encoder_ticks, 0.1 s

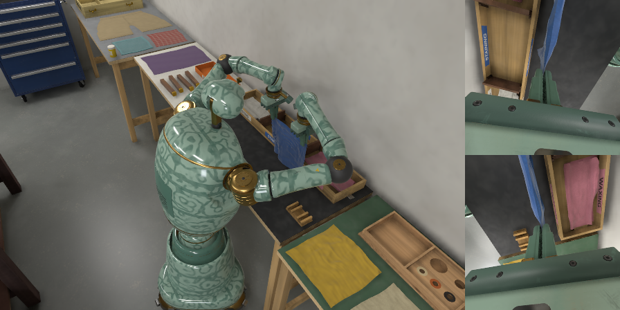R joints 118 32 -76 109 151 -132 38, 465 -116 251, 11 0 -99, 99 0 11, 2. L joints 127 30 -86 108 148 -119 31, 462 93 254, 11 0 -99, -99 -2 -11, 3. Torso joints 217. Base. Camera -321 -878 1155, 37 63 -68, 87 -50 1
3395,2411,1181,3291,3770,542,2482,2,3494,2384,1069,3277,3736,690,2406,3,217,0,0,2048

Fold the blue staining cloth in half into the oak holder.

3429,2322,1181,3179,3754,521,2470,4,3518,2432,1077,3233,3752,638,2348,5,216,0,0,2048
